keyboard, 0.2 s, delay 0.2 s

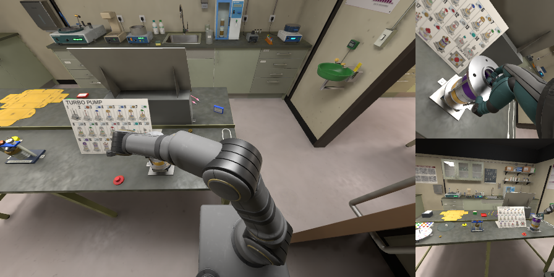R -247 492 348, 0 100 1, -4 -1 100, 22, tips 13 15 92, 14 61 92, 5 38 52. Base. Head 0 50. Camera 688, 0 77 64, 100 0 0

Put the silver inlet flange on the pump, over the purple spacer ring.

> x15
